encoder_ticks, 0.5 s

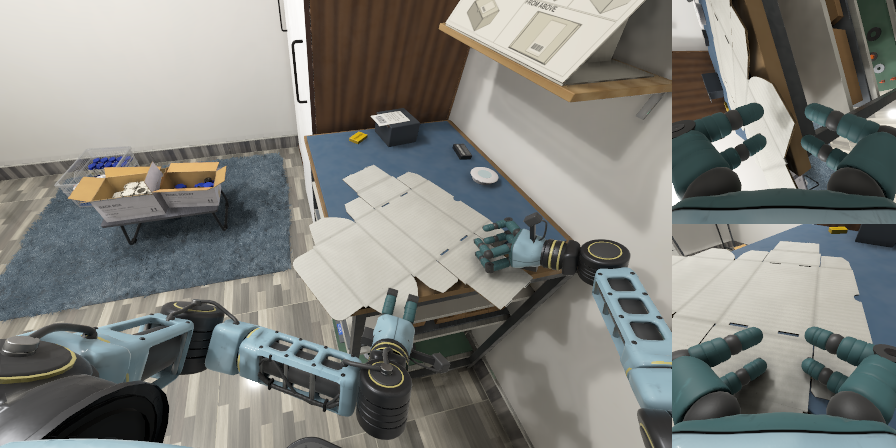R joints 45 22 -28 46 101 -66 5, 644 -138 34, 32 85 -41, 93 -35 0, 36, tips 19 -26 111, 19 26 110, -19 26 111, -19 -26 111. L joints 31 20 -85 118 -23 -95 82, 409 2 11, 83 1 -56, -56 0 -83, 36, tips 19 26 111, 19 -26 110, -19 -26 110, -19 26 110. Torso joints 650. Base. Head 20 47. Camera 124 27 550, 64 23 -73, 34 -94 0
2565,2299,1727,2572,3192,1296,2107,36,19,-26,111,19,26,110,-19,26,111,-19,-26,111,2401,2277,1085,3386,1784,964,2986,36,19,26,111,19,-26,110,-19,-26,110,-19,26,110,650,0,0,2048,2276,2582

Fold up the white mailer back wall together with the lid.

2565,2291,1729,2553,3194,1295,2091,36,19,-26,111,19,27,111,-19,29,113,-19,-29,113,2450,2258,1181,3376,1945,956,2913,36,19,27,110,19,-26,111,-19,-26,111,-19,26,111,649,0,0,2048,2276,2582
